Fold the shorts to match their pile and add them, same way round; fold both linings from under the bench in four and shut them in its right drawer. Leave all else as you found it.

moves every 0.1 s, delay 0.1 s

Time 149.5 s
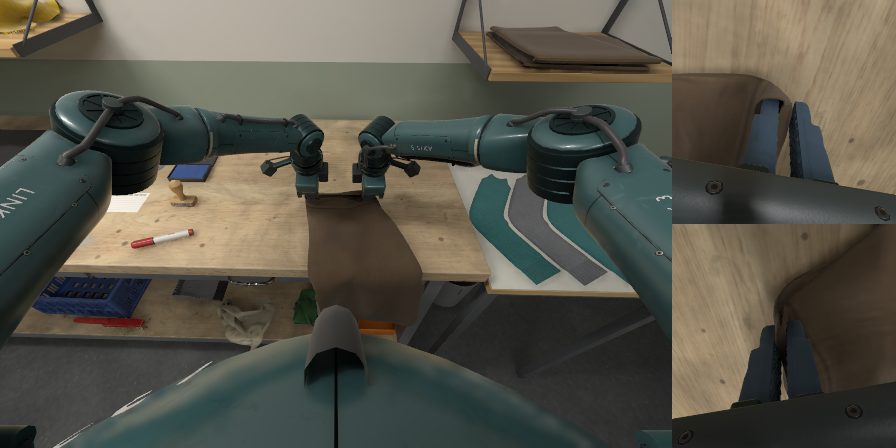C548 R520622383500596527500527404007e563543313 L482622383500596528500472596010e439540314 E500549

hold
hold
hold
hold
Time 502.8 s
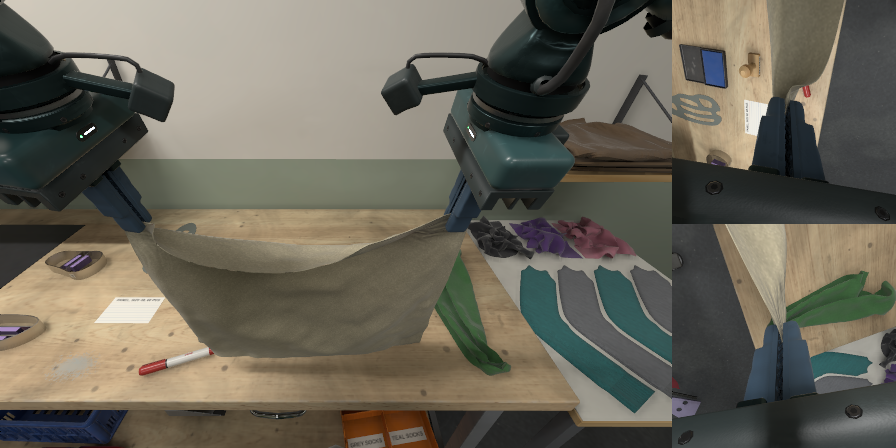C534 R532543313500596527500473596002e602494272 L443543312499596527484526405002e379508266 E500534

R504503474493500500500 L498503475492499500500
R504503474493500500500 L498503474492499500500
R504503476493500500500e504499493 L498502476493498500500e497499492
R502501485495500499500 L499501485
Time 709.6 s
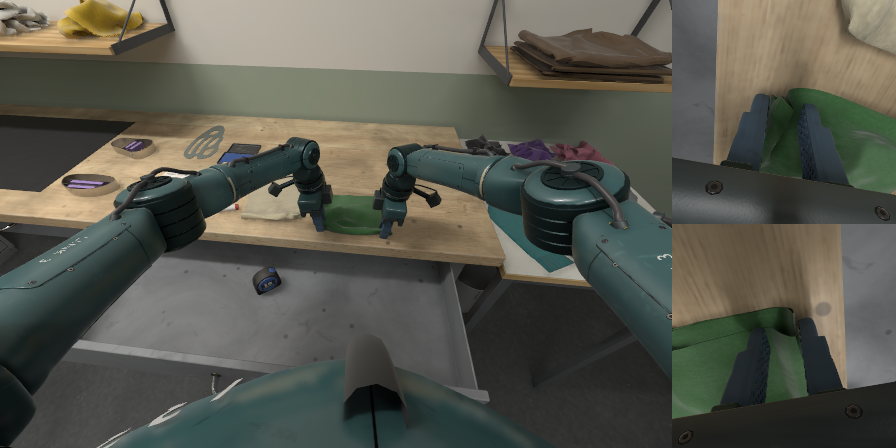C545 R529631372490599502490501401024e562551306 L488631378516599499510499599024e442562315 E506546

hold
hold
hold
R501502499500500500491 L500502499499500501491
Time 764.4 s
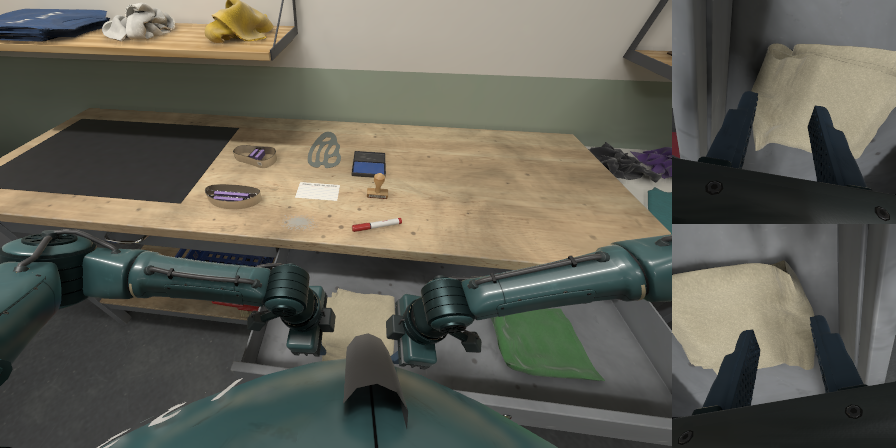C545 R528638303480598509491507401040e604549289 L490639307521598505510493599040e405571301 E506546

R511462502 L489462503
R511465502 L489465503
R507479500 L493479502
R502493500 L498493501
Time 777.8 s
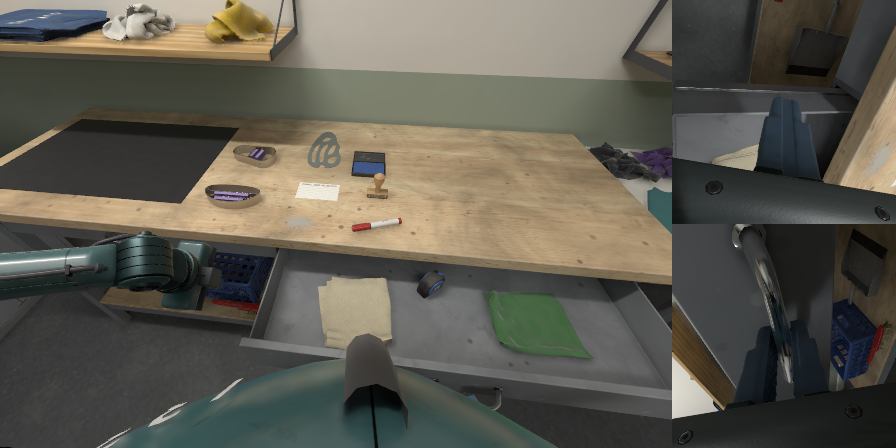C545 R566658287479526594504597474012e619582238 L436624328504591542509457590000e371549273 E506546

R504500536
R504500536
R504500535e499497515
R504500535
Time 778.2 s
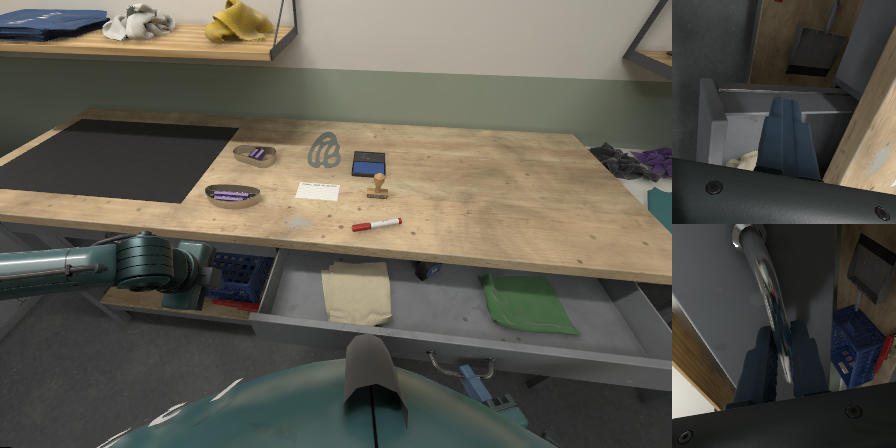C545 R567658301479526594504597474012e619581243 L436624328504591542509457590000e371549273 E506546

R504500536
R504501536
R504501535
R503501535500499498500
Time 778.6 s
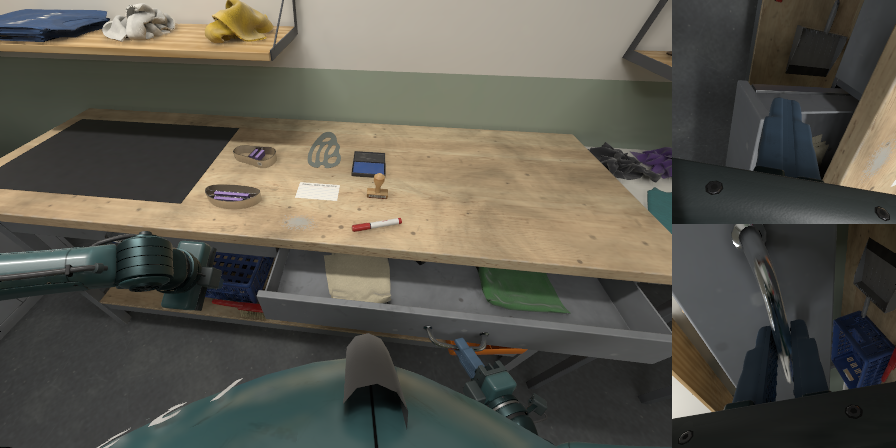C545 R569658313480525595504597475012e618581247 L436624328504591542509457590000e372549273 E506546

R503501535
R503501535
R503501535e493500517
R503502535e492500518
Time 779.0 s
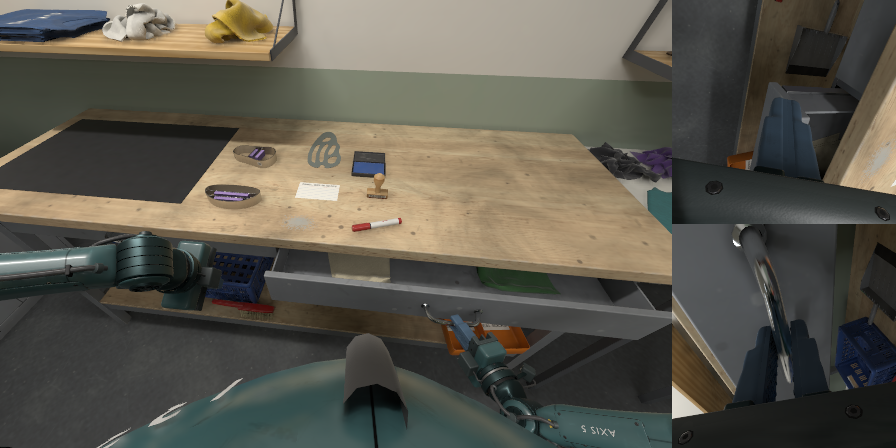C545 R571658329479525595504597475012e615582254 L436624328504590542509457590000e372549273 E506546

R503502534e492501516
R503502532e492502514
R502502529e492502514
R502502527
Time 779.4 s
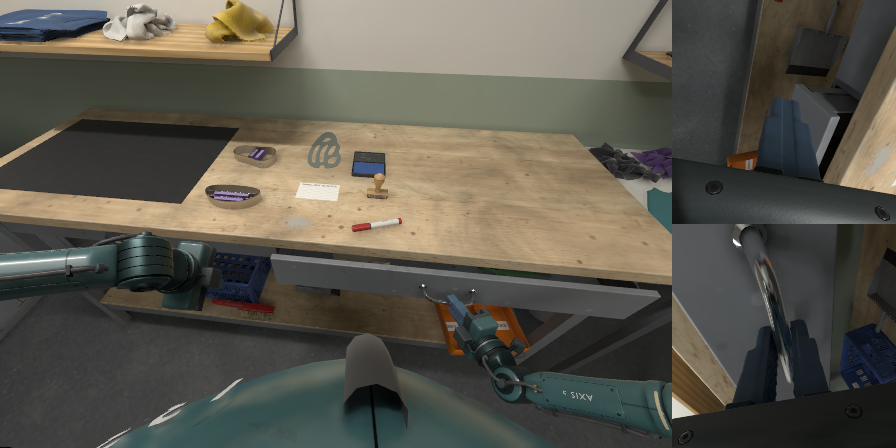C545 R572658342479525595504597475012e612582260 L436624328504591542509457590000e372549273 E506546

R502502525
R501502523
R501502520
R501502517
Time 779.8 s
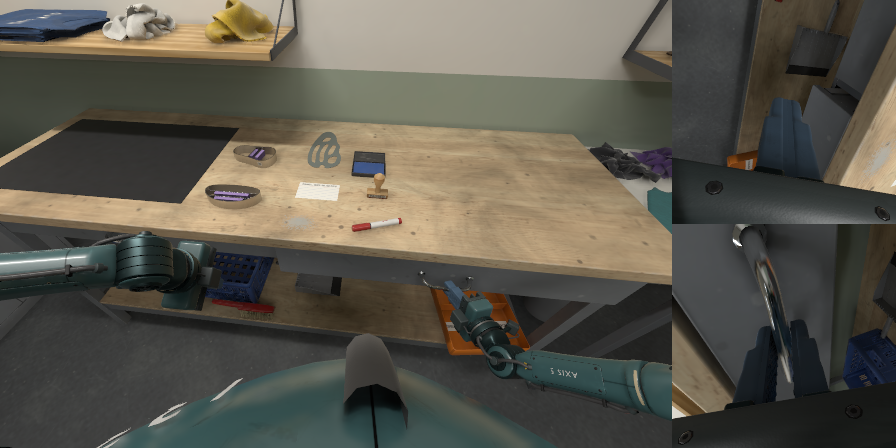C545 R574658351479525595504597475012e609583264 L436624328504591542509457590000e371549273 E506546

R500502515
R500502514
R500502512
R500502510
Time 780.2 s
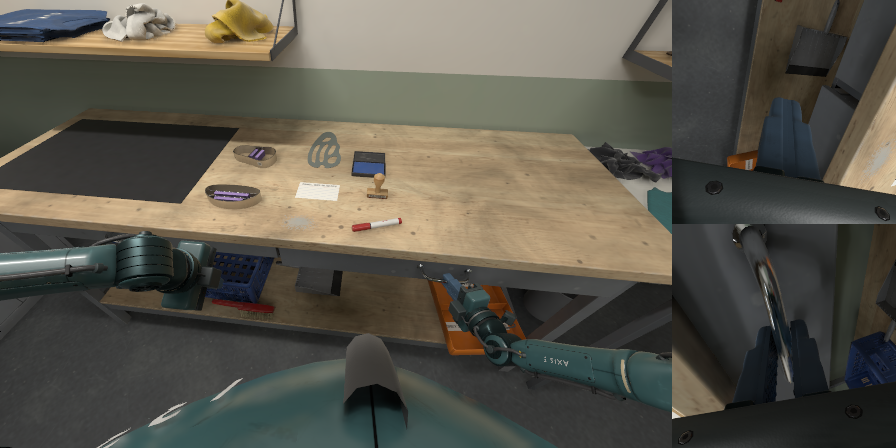C545 R574658356479525595504597475012e607583266 L436624328504590542509457590000e371549273 E506546

R499502509
R499502508
R499502507
R499502505
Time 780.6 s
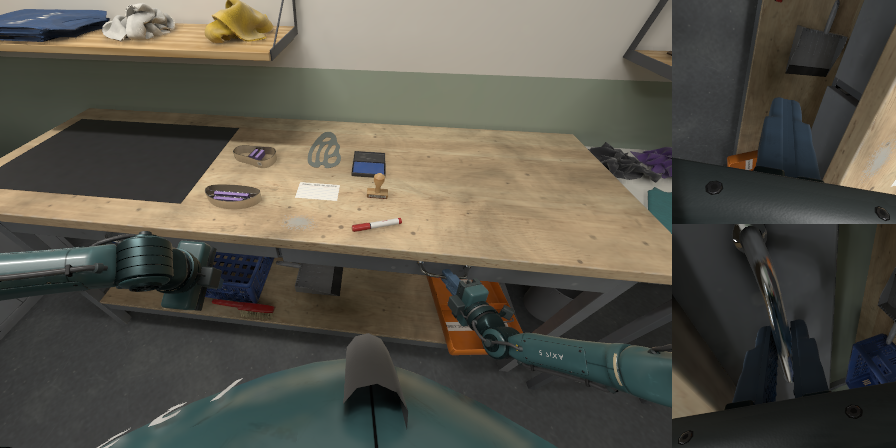C545 R575657359479525595504597476012e606584268 L436624328504591542509458590000e371549273 E506546

hold
hold
hold
R498501498
R499500501
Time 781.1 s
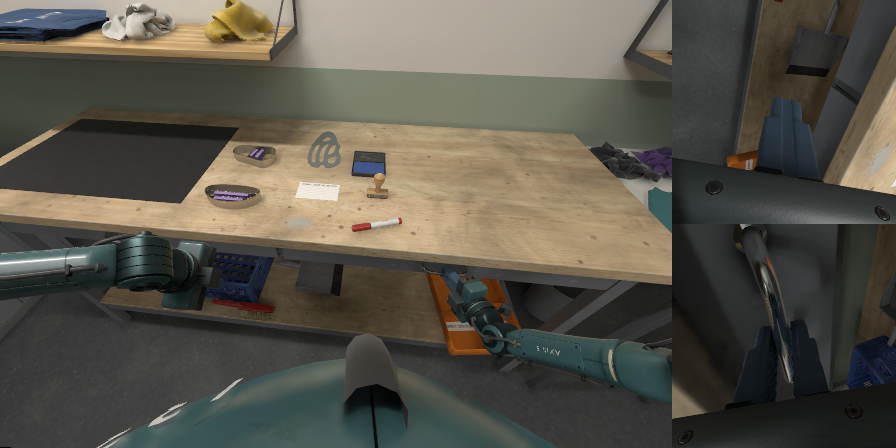C545 R575657360479525595504597475012e605584268 L436624328504591542509458590000e371549273 E506546

R499500503
R500500504
hold
hold
R500500501500500498533
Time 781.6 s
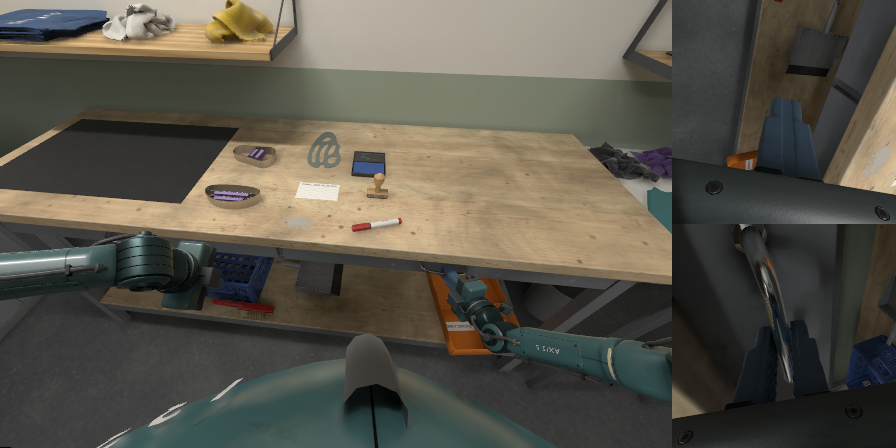C545 R575658361479525594504597475012e605584269 L436624328504591542509457590000e371549273 E506546

R500500499
hold
R501501497
R502499490
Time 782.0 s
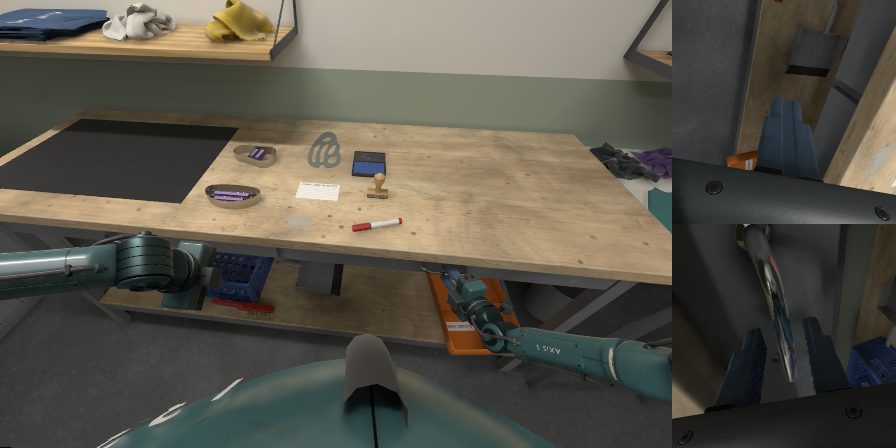C545 R575657360479525594505597475039e606583268 L436624328504591542509458590000e372549273 E506546

R504496482
R506494478
R506494477e515490488
R509494470e517489485
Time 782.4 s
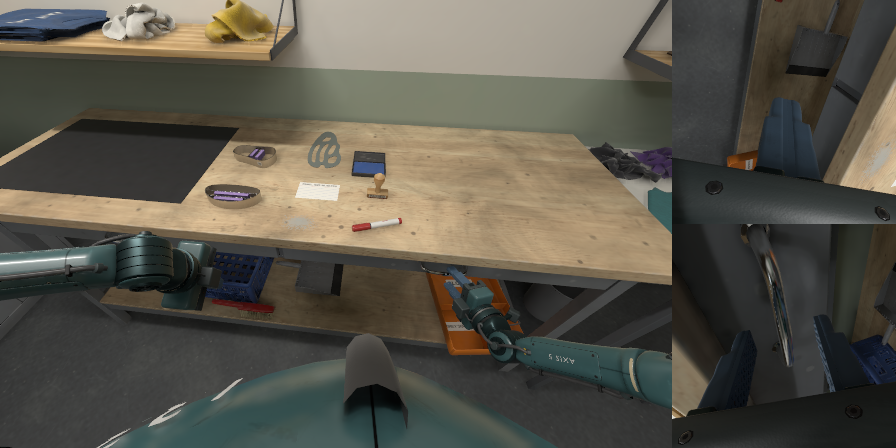C545 R577655353480526594506597475045e612580263 L436624328504591542509458590000e372549273 E506546

R513494462e520487479
R515494458
R514494458
R514494458
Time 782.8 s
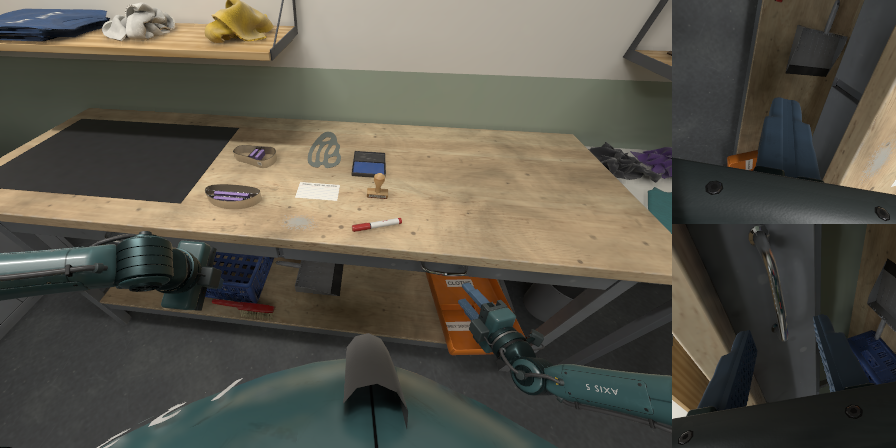C545 R582653336480526594506597475045e620575253 L436624328504591542509458590000e371549273 E506546

R514495461
R509497476500500501500
hold
R499500500
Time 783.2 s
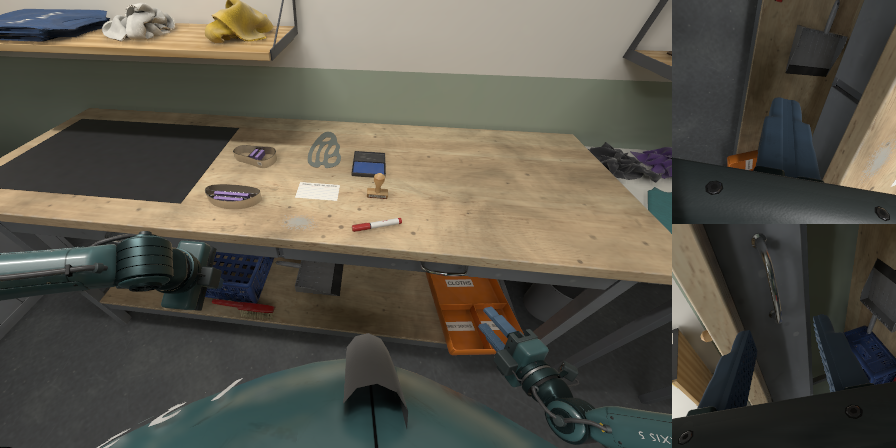C545 R586651323479526594505597475045e624571247 L436624328504591542509457590000e371549273 E506546

hold
R500500500
R500501500 L500501500
R500505501e500503502 L500505500e500503501
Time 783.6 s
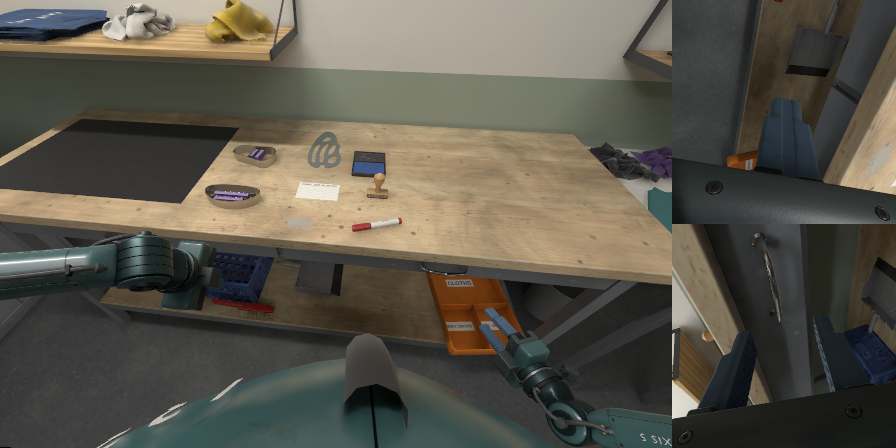C545 R586651323479526594505597475045e624572247 L436624328504591542509457590000e372549273 E506546

R500508501e500507502 L500509500e500507501
R500511500e501511500 L500511500e500511500
R500514500e501514500 L500513500e500514500
R500517500e500517500 L500517500e500518500
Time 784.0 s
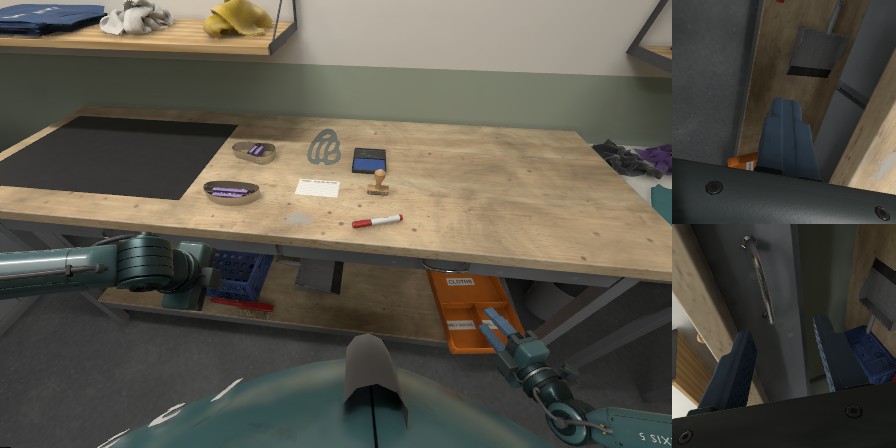C545 R586651323479526594505597475045e624571248 L436624328504591542509458590000e372548273 E506546

R500520500e500519500 L500520500e500520500
R500523500e499522500 L500523500e500522500
R500526500e498524501 L500525500e501523501
R500526500e498524501 L500525500e501522501
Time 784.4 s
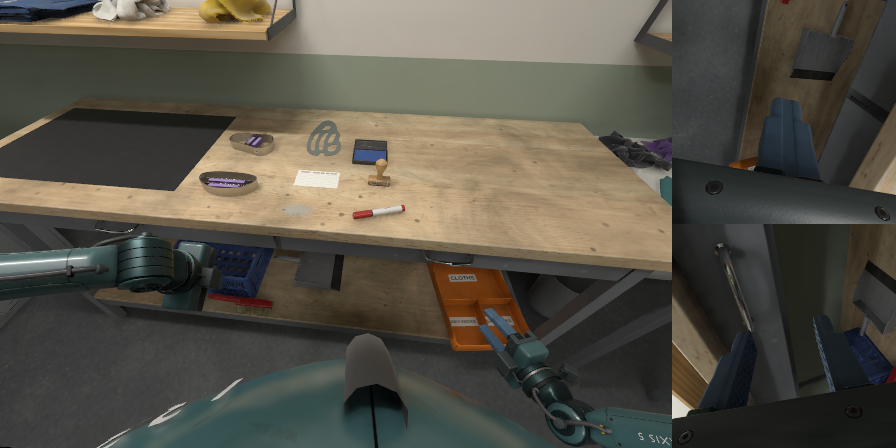C545 R586652323479526594505597475045e623572248 L436625328504591542509457590000e372549273 E506546

R500522500e500521500 L500522500e500521500
R500520500e500520500 L500521500e500521500
R500519500e501519500 L500519500e500520500
R500521500e500521500 L500521500e500520500
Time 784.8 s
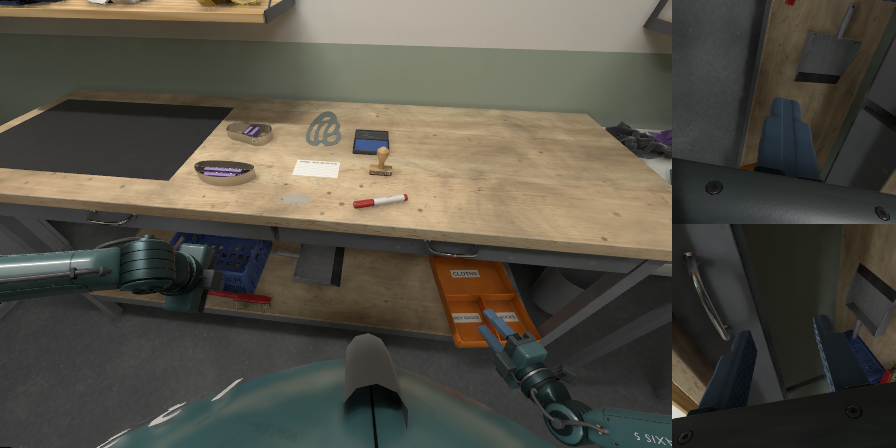C545 R586653323479526594505597475045e623572248 L436625328504591542509458590000e372549273 E506546

R501520500e500520499 L500520500e500520499
R500519499e500519500 L500519500e500519500
R500520500e500519500 L499520500e500519500
R500520500e500520500 L500520500e500520500
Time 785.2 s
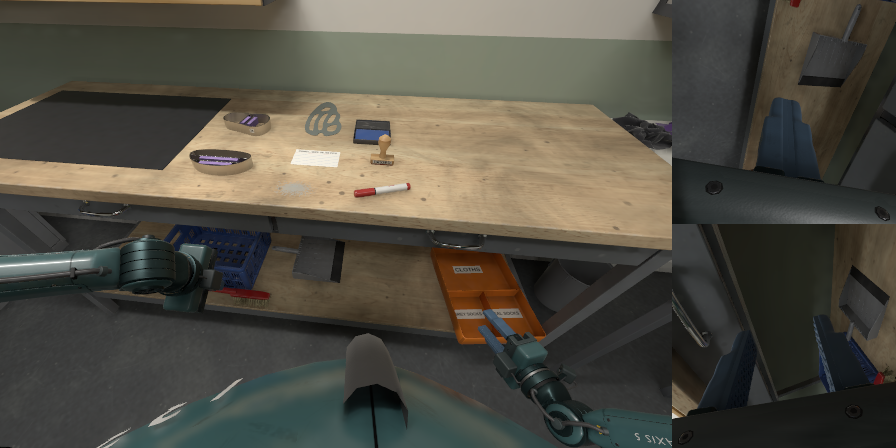C545 R586653323479526594505597475045e623571248 L436626328504591542509458590000e372548273 E506546

R500520500e501519500 L500519500e500520500
R500520500e501520500 L500520500e500521500
R500522500e500522500 L500523500e500522500
R500521500e500521500 L500522500e500522500
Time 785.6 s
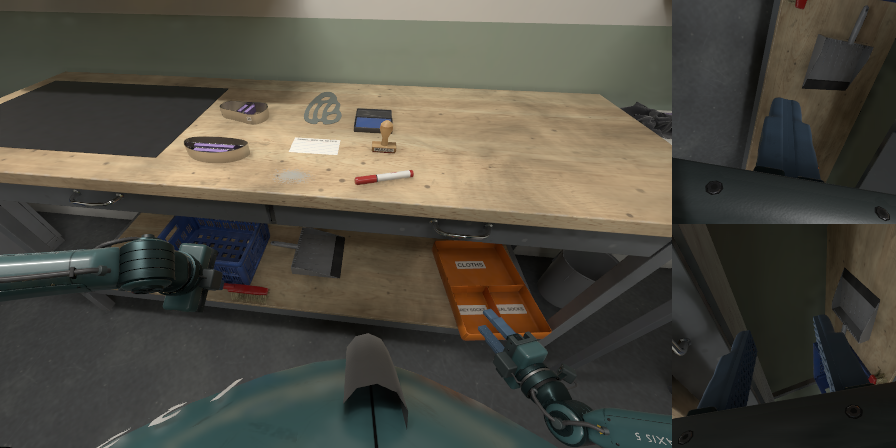C545 R586653323479526594505597475045e623572248 L436626328504591542509458590000e372549273 E506546

R500520500e500521500 L500520500e500521499
R500520500e500520499 L500519500e500520499
R500520500e500520500 L500520499e500519500
R500520500e500520500 L500520500e500519500
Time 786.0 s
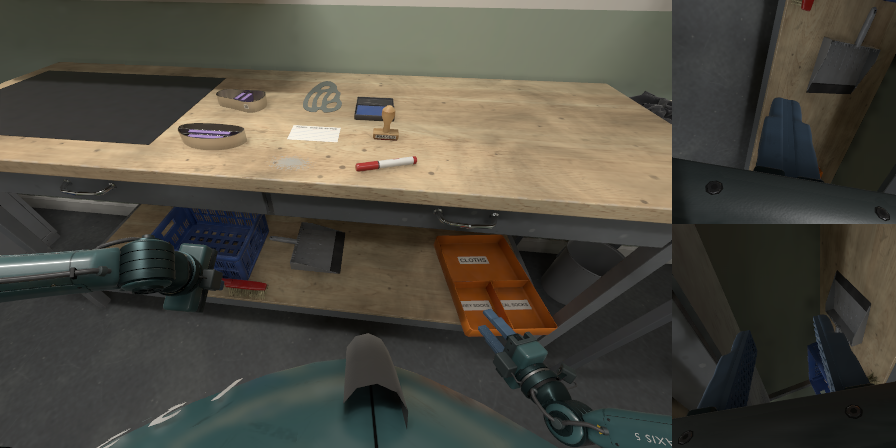C545 R586653323479526594505597475045e623573248 L436626328504591542509458590000e372549273 E506546

R500519500e500519500 L500519500e500519500
R500520500e500519500 L500519500e500519500
R500520500e500519500 L500520500e500520500
R500519500e500519500 L500520500e500520500
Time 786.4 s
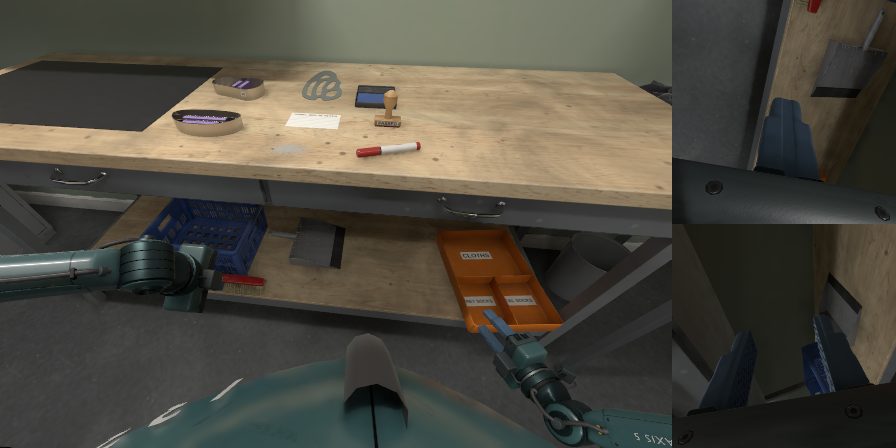C545 R586653323479526594505597475045e623573248 L436626328504591542509458590000e372549273 E506546

R500519500e501519500 L500519500e500519500
R500520500e501520500 L500520500e500520500
R500522500e500522500 L500522500e500522500
R500522500e500521500 L500522500e500522500
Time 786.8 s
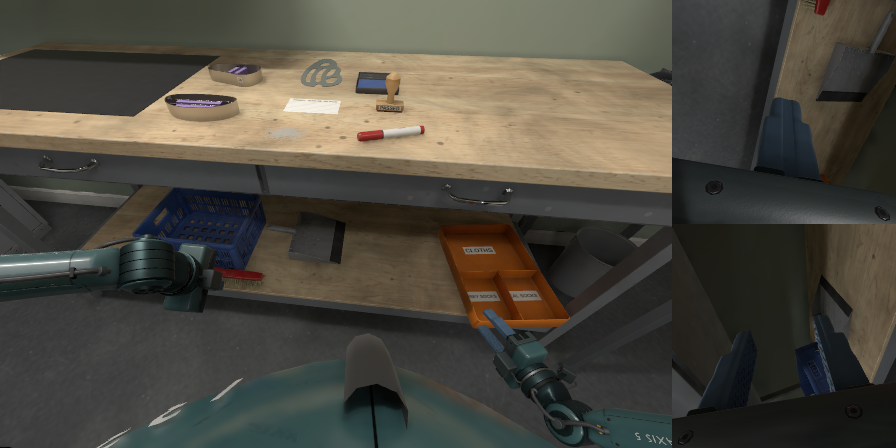C545 R586653323479526594505597475045e623571248 L436625328504591542509458590000e372548273 E506546

R500521500e500521500 L500521500e500521500
R500521500e500521499 L500520500e500521500
R500520500e500520499 L500520500e500520500
R500519500e500519500 L500519500e500519500
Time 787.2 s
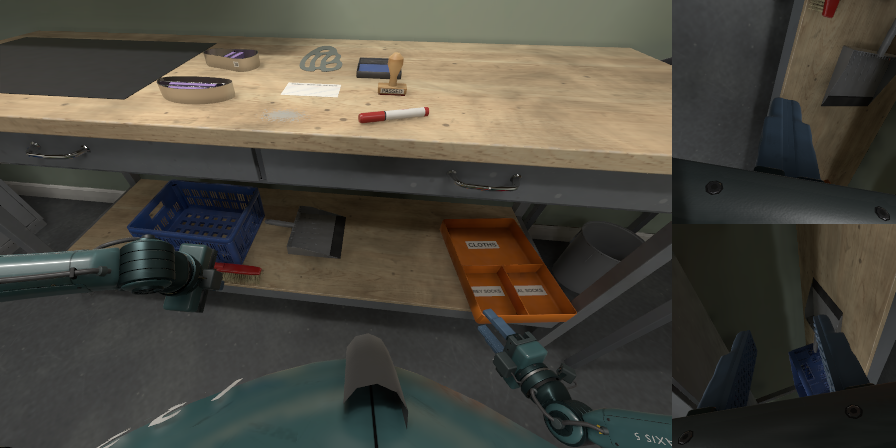C545 R586653323479526594505597475045e623573248 L436625328504591542509458590000e372549273 E506546

R500519500e501519500 L500519500e500519500
R500521500e500520500 L500520500e500521500
R500521500e500520500 L500521500e500521499
R500519500e500519500 L500519500e500520500
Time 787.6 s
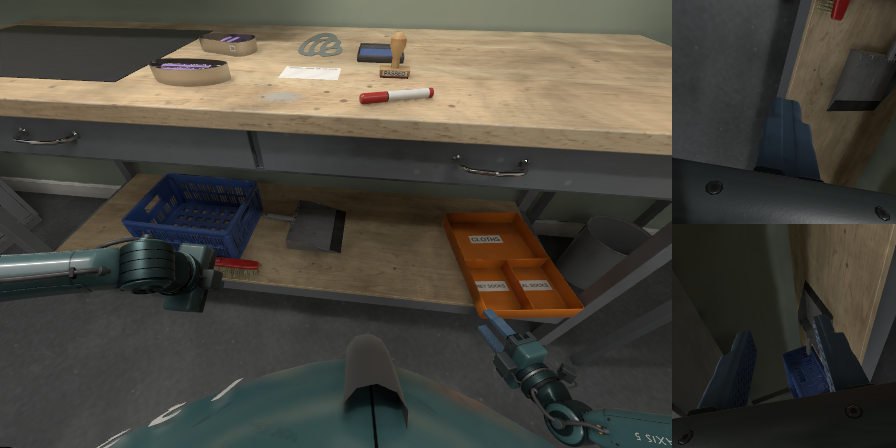C545 R586653323479526594505597475045e623573248 L436625328504591542509458590000e372549273 E506546

R500519500e501519500 L500520500e500519500
R500520500e501520500 L500520500e500520500
R500519500e501520499 L500519500e499521499
R500516500e502518498 L500516500e499520498
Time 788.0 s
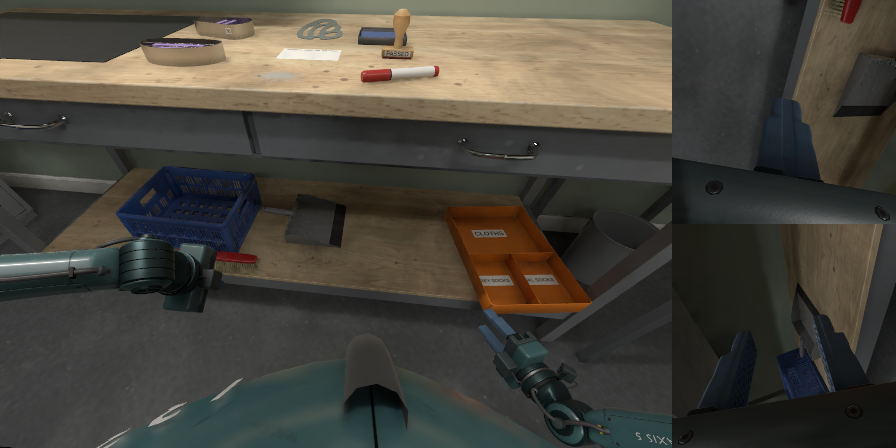C545 R586652323479526594505597475045e623572248 L436625328504591542509457590000e372549273 E506546

R500513500e502514499 L500514500e499516499
R500510500e501510500 L500510500e500511500
R500507500e500507500 L500507500e500506500
R500504500 Le500503500
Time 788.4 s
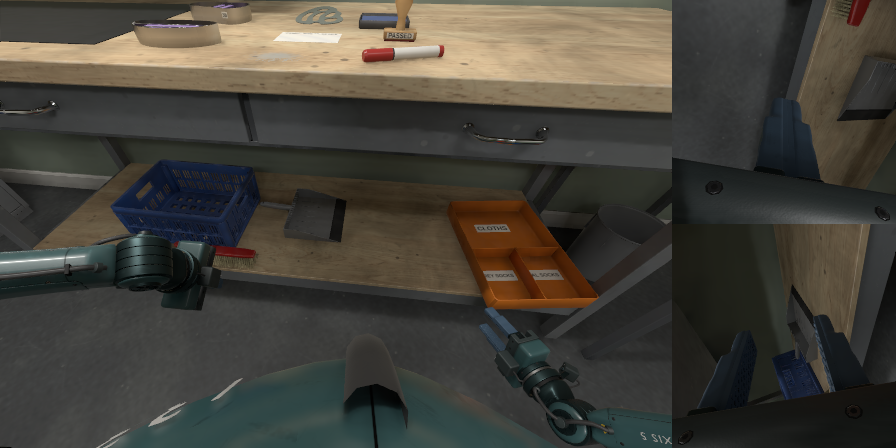C545 R586651323479526594505597475045e624571248 L436623328504591542509458590000e372548273 E506546

hold
hold
hold
B502498500
B506493500
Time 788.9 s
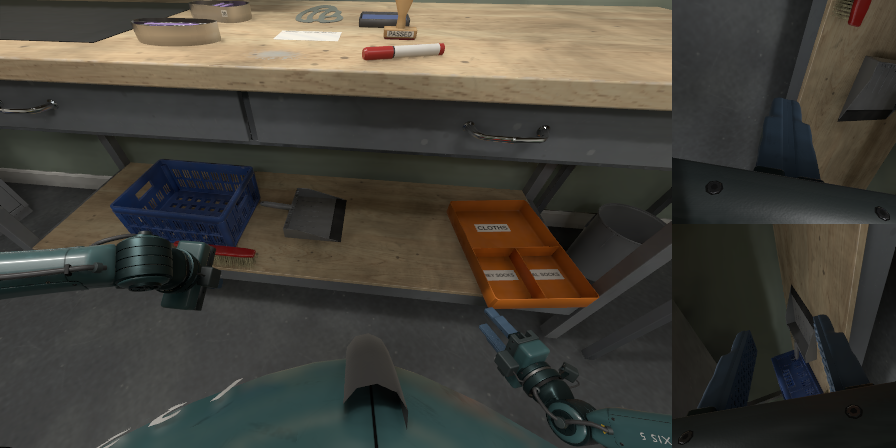C545 R586651323479526594505597475045e624571248 L436624328504591542509457590000e372548273 E506546

B511486500
B516479500
B520474501
B524470501
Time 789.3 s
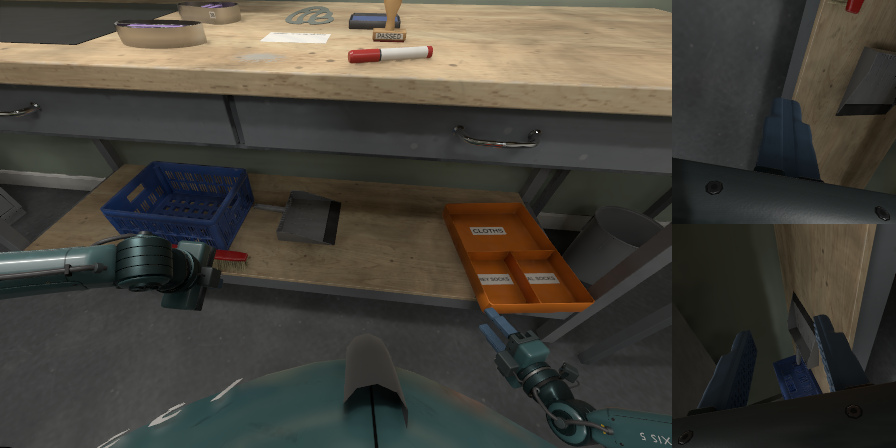C545 R586651323479526594505597475045e624571248 L436624328504591542509457590000e372548273 E506546

B526467500
B527466500
R500500500 B527466501
B526468501
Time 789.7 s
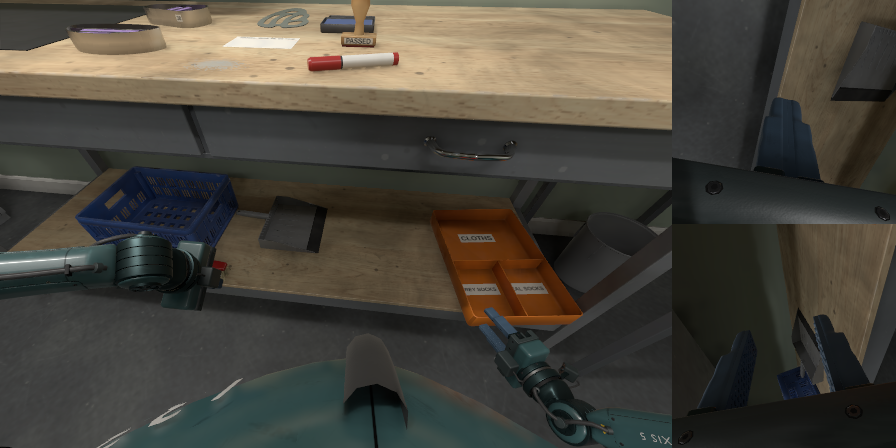C545 R586651323479526594505597475045e624571248 L436624328504591542509458590000e372548273 E506546

B524470500
B520474500
B516479500
B512485500
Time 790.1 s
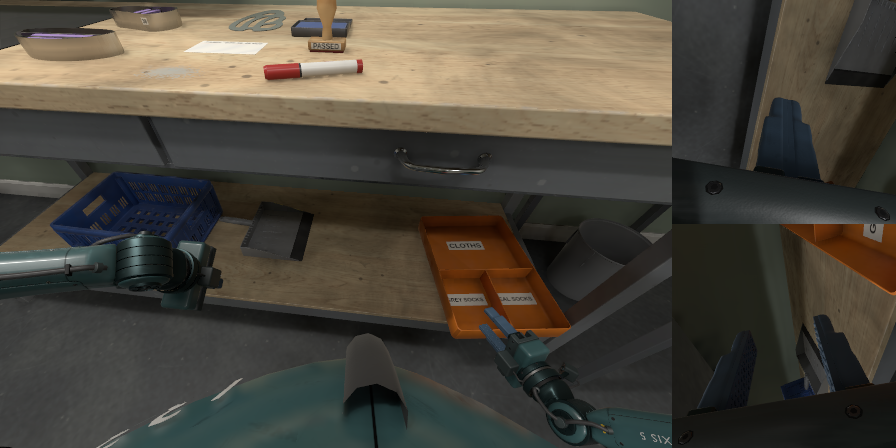C545 R586651323479526594505597475045e624571248 L436624328504591542509458590000e372548273 E506546

B507491500
hold
hold
hold
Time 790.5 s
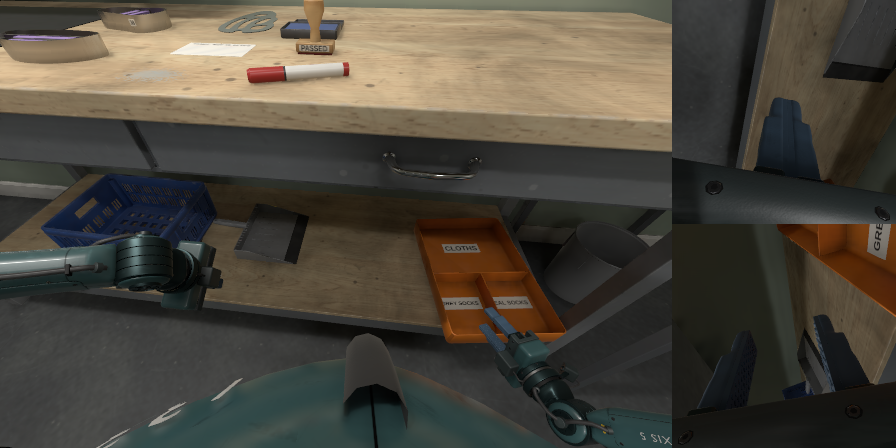C545 R586651323479526594505597475045e624571248 L436624328504591542509458590000e372548273 E506546

hold
hold
R498513496495502499460
R496526493490503498460
R495531492488504498461
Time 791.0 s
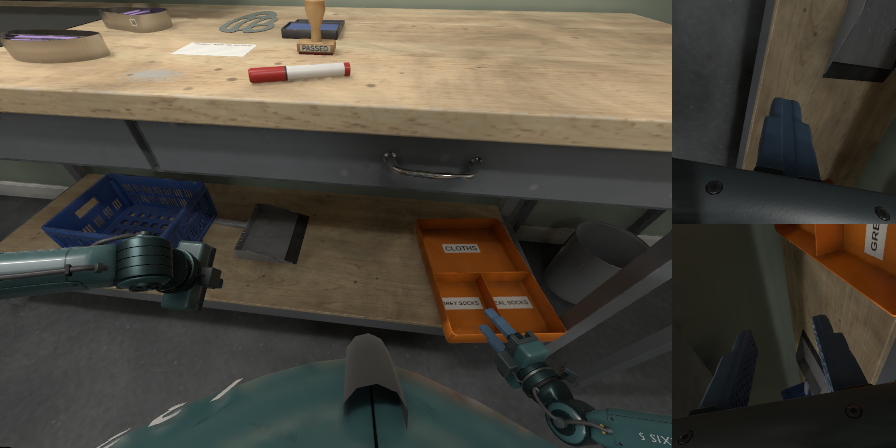C545 R586655322481531593506595470035e623573248 L436624328504591542509458590000e372548273 E506546

R495531491487505498500
R495531491487504498500
R496531491488504498500
R496532495490504498500e489513510
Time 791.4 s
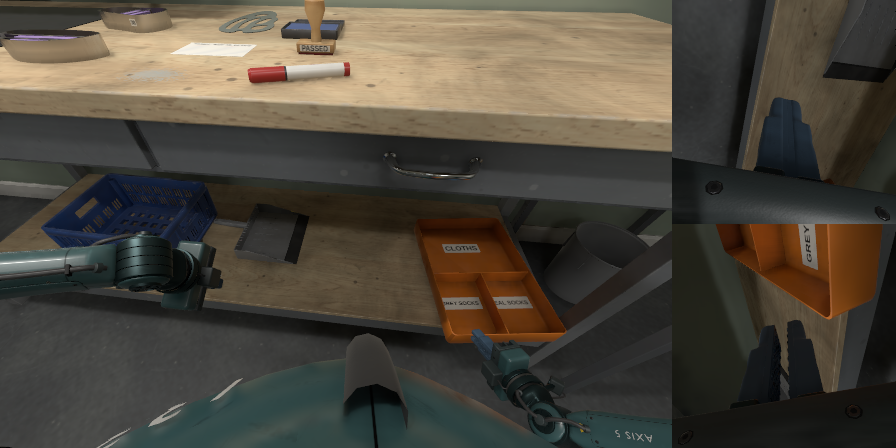C545 R584668319488548587506588452000e619578250 L436624328504591542509458590000e372548273 E506546

R497533499491503498500e486515513
R498533502492503499500
R498533501492503499500
R498523503
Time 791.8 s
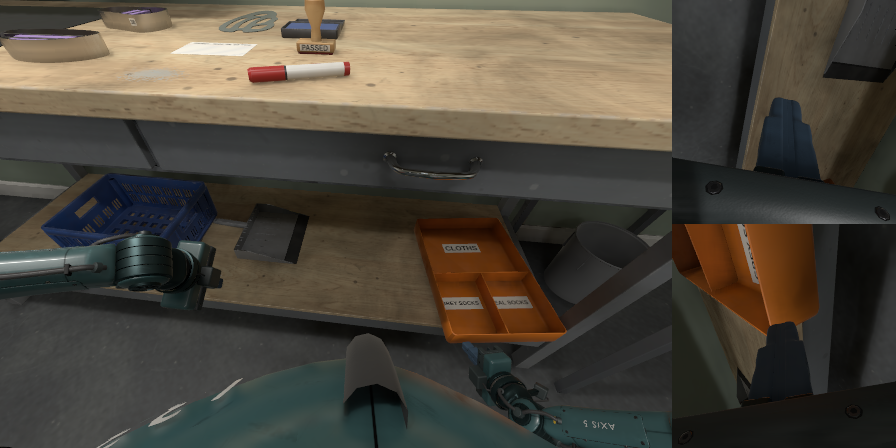C545 R583681318493558581505582442000e615583253 L436623328504591542509458590000e372548273 E506546

R499513505
R500510506
R500509507
R500505508
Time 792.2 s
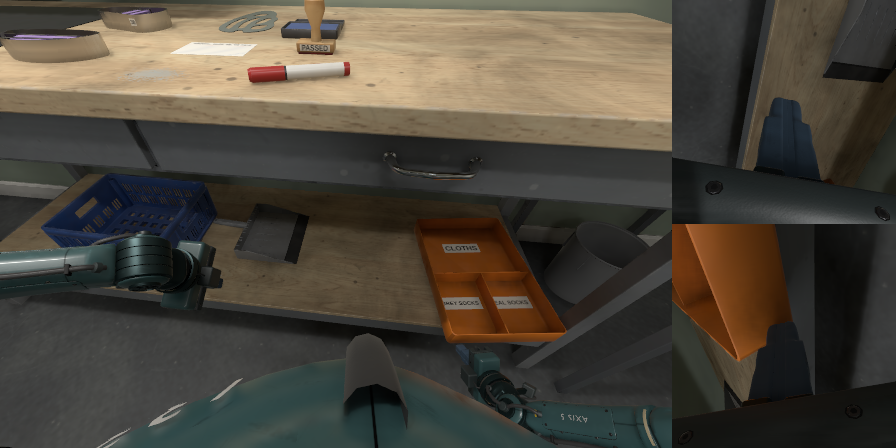C545 R582689320494561579504579439000e609589256 L436623328504591542509458590000e372548273 E506546

R501501508
R501500509
R500501508
R500501509
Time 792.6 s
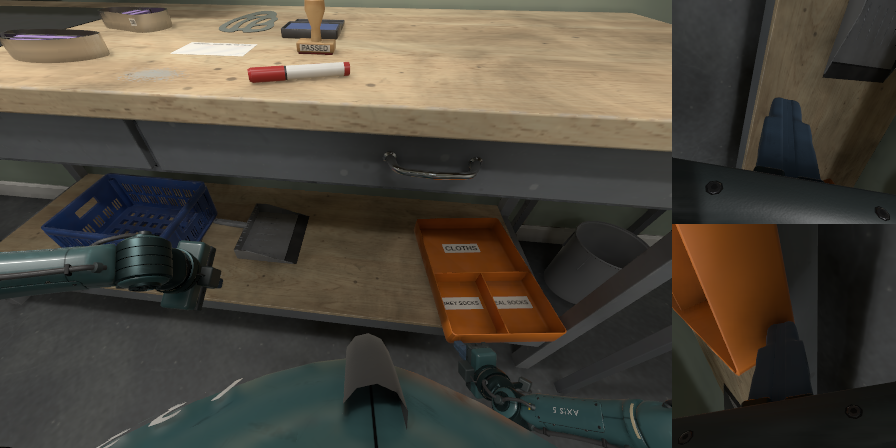C545 R582690324494561579504579439000e607589257 L436623328504591542509458590000e372548273 E506546

R500500510
R500500511
R500500510
R499500510
